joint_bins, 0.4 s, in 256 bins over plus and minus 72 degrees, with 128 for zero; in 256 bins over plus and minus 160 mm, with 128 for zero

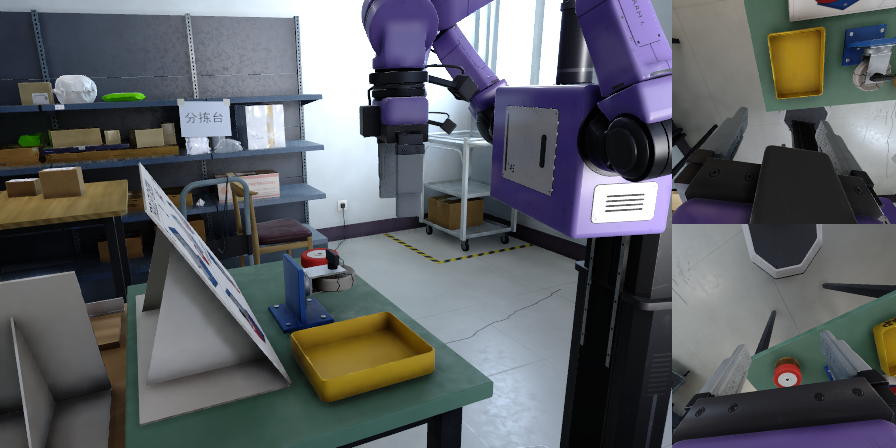R joints 151 21 51 123 -22 -70 87, 354 -60 178, 0 0 -100, 0 100 0, 94. L joints 170 -18 -18 111 44 -78 -2, 442 286 250, 0 0 -100, 0 -100 0, 94. Torso joints 736. Camera 575 875 385, -9 -96 -27, -99 10 -3

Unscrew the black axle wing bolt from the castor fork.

121 126 131 121 125 125 116 142 126 130 129 131 125 135 125 255 128
